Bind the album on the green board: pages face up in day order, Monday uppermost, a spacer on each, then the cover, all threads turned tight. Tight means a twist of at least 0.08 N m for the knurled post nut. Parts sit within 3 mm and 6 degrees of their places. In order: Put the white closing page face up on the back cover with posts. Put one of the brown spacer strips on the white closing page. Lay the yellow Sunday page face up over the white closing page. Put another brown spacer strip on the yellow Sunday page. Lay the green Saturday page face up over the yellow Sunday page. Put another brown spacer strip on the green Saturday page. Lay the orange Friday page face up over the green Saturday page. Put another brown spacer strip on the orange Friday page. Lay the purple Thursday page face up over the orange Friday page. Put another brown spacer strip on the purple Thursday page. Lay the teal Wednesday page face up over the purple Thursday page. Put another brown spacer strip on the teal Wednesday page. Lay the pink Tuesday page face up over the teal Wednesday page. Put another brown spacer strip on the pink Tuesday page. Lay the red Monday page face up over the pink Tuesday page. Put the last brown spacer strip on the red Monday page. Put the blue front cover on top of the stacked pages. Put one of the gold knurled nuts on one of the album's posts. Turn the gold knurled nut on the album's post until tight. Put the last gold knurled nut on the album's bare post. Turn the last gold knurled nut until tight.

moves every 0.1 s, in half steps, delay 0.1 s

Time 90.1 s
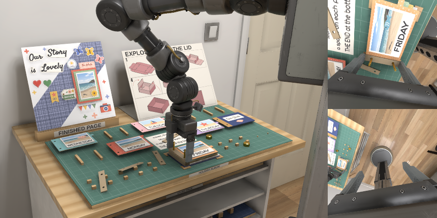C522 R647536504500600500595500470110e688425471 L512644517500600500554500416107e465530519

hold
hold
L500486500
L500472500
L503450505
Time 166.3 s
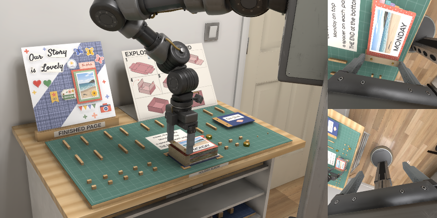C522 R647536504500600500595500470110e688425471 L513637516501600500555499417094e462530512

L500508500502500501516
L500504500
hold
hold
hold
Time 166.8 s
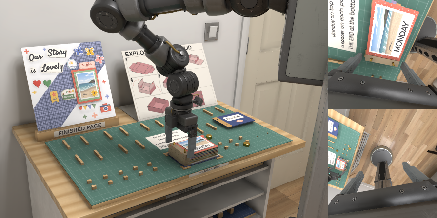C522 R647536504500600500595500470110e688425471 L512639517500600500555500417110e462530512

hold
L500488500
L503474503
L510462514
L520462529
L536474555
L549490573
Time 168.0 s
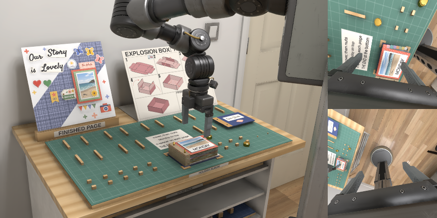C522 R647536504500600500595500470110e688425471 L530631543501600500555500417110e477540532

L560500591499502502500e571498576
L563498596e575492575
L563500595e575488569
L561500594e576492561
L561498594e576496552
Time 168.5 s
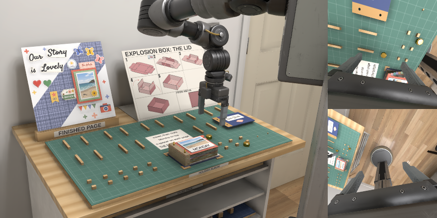C522 R647536504500600500595500470110e688425471 L546631567500600500555500416110e496539550

L561500590e583494550
L561502590e586488547
L555512586e588494541
L548520575e579506528
L531526549
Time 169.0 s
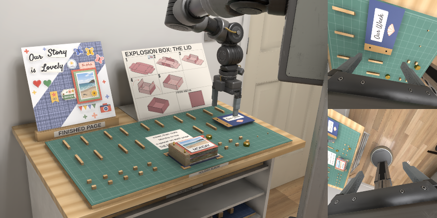C522 R647536504500600500595500470110e688425471 L561633590500600499554500416110e518538560

L518528524
L506524508
L501516502
hold
hold
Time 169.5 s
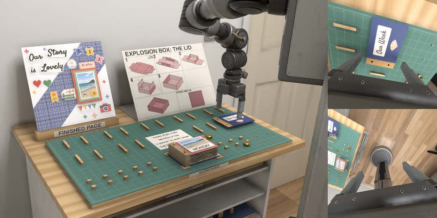C522 R647536504500600500595500470110e688425472 L565638595500600500554500416110e524541561

hold
L501510498
L499522498
L499532498
L500536500
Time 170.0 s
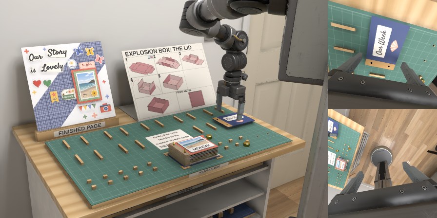C522 R647536504500600500595500470110e688425472 L564641595500600500555500416110e524543561

L502530501
L502520501
L500510500
hold
hold
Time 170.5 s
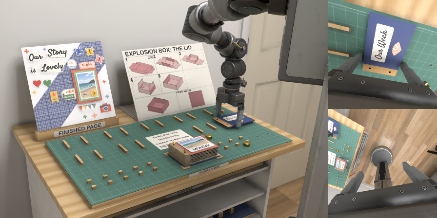C522 R647536504500600500595500470110e688425472 L565647595500600500554500416110e526546560

L500498500500502500485
hold
hold
hold
hold
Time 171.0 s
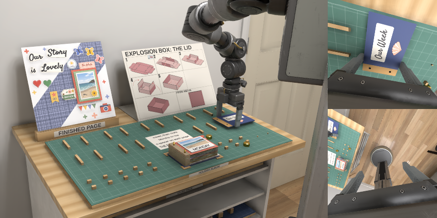C522 R647536504500600500595500470110e688425472 L565647595500600500554500416099e526546560

L500500500500500500495
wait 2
L500486500
L499470498
L495446490
L488432478
L474434456
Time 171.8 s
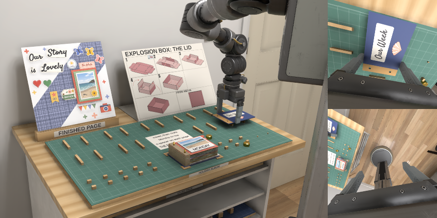C522 R647536504500600500595500470110e688425472 L564639594500600500554500416099e521540561

L458452433
L447474415500498500500
L441490405
L437500397
L437502397
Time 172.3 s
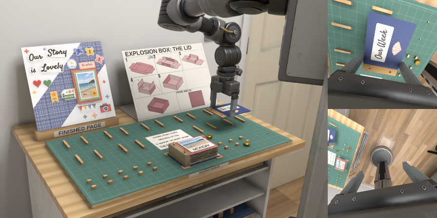C522 R647536504500600500595500470110e688425472 L552630575500600501554501416099e499537552

L437502397498500499500
L439500398
L438500395
L439500398
L437500397e435480438
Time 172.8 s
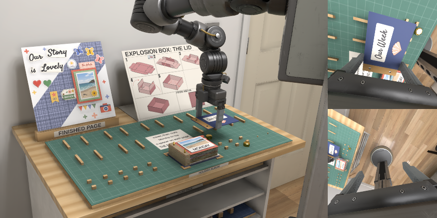C522 R647536504500600500595500470110e688425472 L536631548500600501554501416099e480535537

L439500400
L441502405498498499500
L447504413
L460508433
L474514456
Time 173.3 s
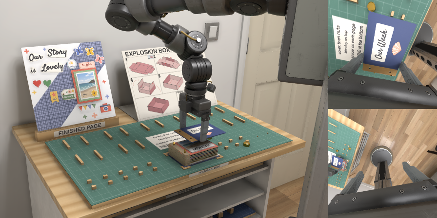C522 R647536504500600500595500470110e688425471 L521631524500600500555500417099e467530522

L487516479
L497514495
hold
L500502500
hold
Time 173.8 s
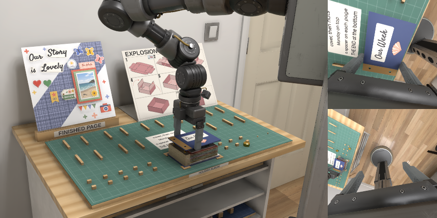C522 R647536504500600500595500470110e688425471 L519634521500600500555500417099e466530520

hold
L500500500
L500502500
L500506500
L500508500
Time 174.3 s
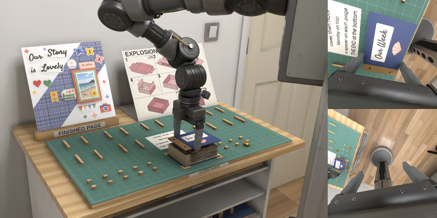C522 R647536504500600500595500470110e688425471 L518635521500600500555500417099e466531520

L500512500
L500512500
L502512501
L500510500
L501508498
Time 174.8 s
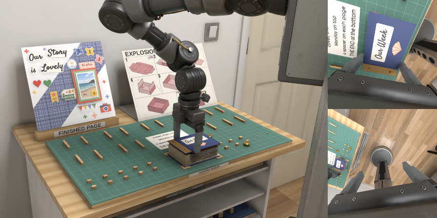C522 R647536504500600500595500470110e688425471 L519638521500600500555500417099e466532520

L501506498500500500511
hold
hold
hold
L500498500
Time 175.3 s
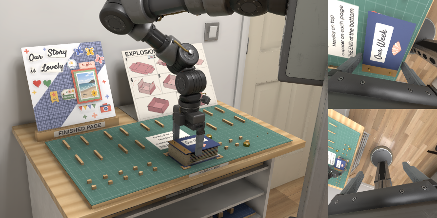C522 R647536504500600500595500470110e688425471 L519639521500600500555500417110e467533520

hold
hold
hold
hold
L500500500500500500484
hold
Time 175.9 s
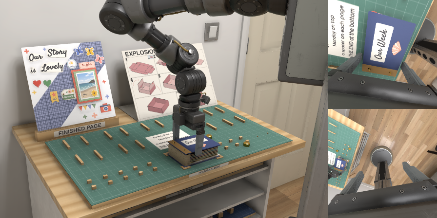C522 R647536504500600500595500470110e688425471 L519638521500600500555500417110e467533520

hold
hold
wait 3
L500504500
L500504500500500500511
L500504500
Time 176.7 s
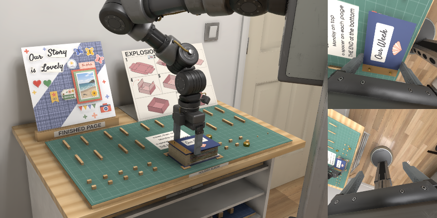C522 R647536504500600500595500470110e688425471 L519639521500600500555500417099e466533520

hold
hold
hold
hold
L500486500500498500500
L503474503500494500500
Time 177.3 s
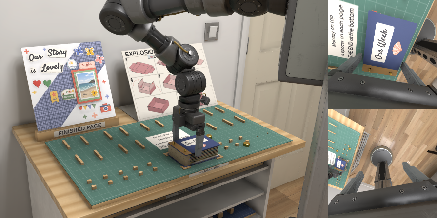C522 R647536504500600500595500470110e688425471 L519639521500600500555500417110e467533520

L510460514500484500500
L518458529500476500460
L530470551500468500460
L540490567500462500460
L546500577500460500460e546514560
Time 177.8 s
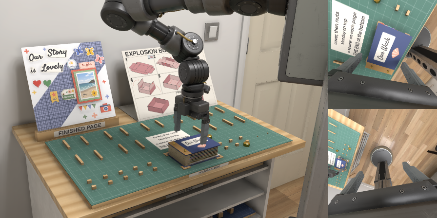C522 R647536504500600500595500470110e688425471 L523631528500600500570500429101e470532526

L546500577499462502460e548514561
L546498577499462502460e550514557
L546500575500460500473e547512550
L544500574502460501500e549512546
L544502570502464501500
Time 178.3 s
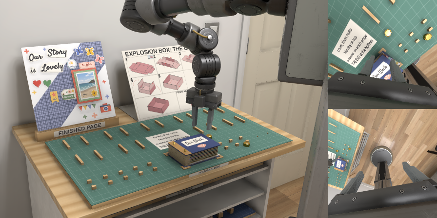C522 R647536504500600500595500470110e688425471 L535631548500600500591500458038e482535540

L533504556500472500500
L523506541500478500500
L512508522
L506510508502494501500
hold
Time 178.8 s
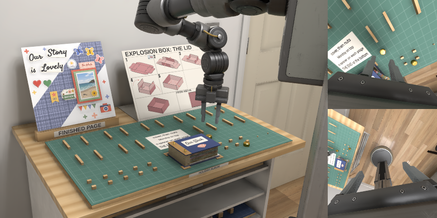C522 R647536504500600500595500470110e688425471 L542632559500600500597500476038e489538545

L501504498500500500500
L500500500
hold
hold
L500514500
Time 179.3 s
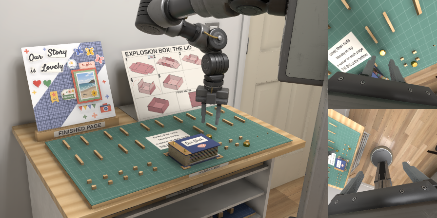C522 R647536504500600500595500470110e688425471 L542633559500600500597500477038e489538545

L500532500
L502554501
L501564502
L501556502
L499540502
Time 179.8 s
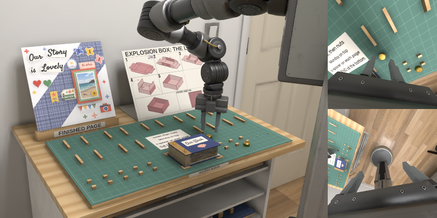C522 R647536504500600500595500470110e688425471 L542644559500600499597500477038e492545544

L500518500
L500506500
hold
L500500500500500500475
hold
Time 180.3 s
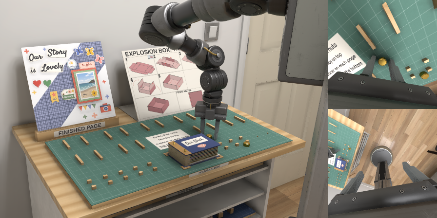C522 R647536504500600500595500470110e688425471 L542648559500600500597500477038e492546544

hold
hold
hold
hold
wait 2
L501488498
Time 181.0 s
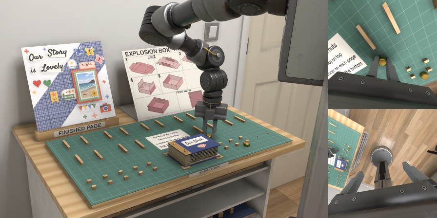C522 R647536504500600500595500470110e688425471 L542648559500600500597500477021e492546544

L501472498500498500500
L499448498500492500500
L494430494500484500500
L484426483500480500500
L472438468500478500500
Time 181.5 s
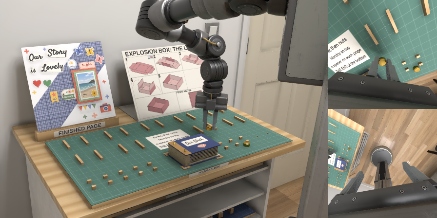C522 R647536504500600500595500470110e688425471 L540635558500600500599500486021e488539543

L456462451500476500500e454468467
L442484436500474500500e443470453
L432498427498472499500
L428502420498472499500
L426500419500470500500
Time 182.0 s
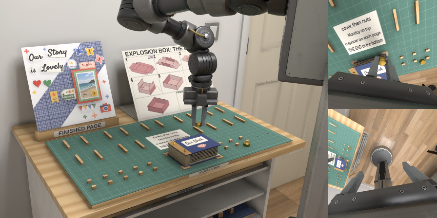C522 R647536504500600500595500470110e688425471 L526630542500600500600500509021e473532530

L430500420500470500500
L435500426500472500500
L442502436500476500500
L456504453500482500500
L472506468498488499500
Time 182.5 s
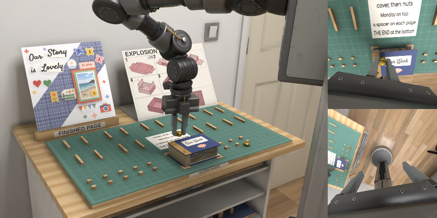C522 R647536504500600500595500470110e688425471 L510631525500600500595500531021e461523513

L488508486
L495510494500490500500
L500508500500454500500
L500504500500412500500
L502500501500386500500
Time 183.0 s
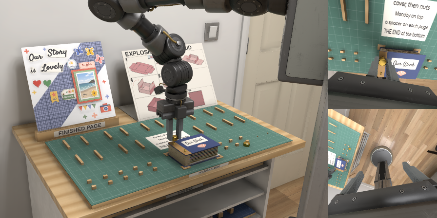C522 R647536504500600500595500470110e688425471 L508633523500600500580500560021e461523512

L500500500500382500500
L500502500500382500500
L500502500499382502500
L502500501499380502500
L502500501500380500500
